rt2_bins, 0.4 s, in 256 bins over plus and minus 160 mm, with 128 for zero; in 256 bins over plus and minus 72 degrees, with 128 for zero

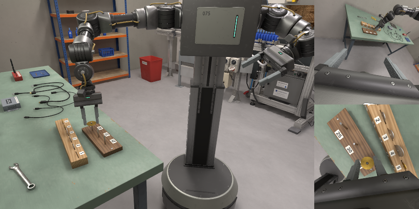R 488 -532 917, 23 11 -97, 42 -91 0, 39. L 437 103 1143, 17 -85 -50, -90 -34 27, 110. Camera 1251 -149 1375, -90 -12 -42, -13 99 0

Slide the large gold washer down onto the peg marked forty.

0 128 128 118 128 128 128 179 128 128 128 128 128 128 0
